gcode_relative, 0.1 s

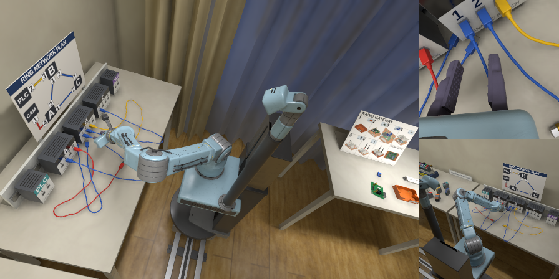R 631 19 106, 76 -30 -57, -38 -93 -2, 33. Base. Camera 195 689 1105, -8 -63 -77, -96 -15 22

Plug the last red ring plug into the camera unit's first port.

G91 G1 X-9.2 Y8.9 Z-1.9 A0.1 B-0.4 C-3.5 S33.0
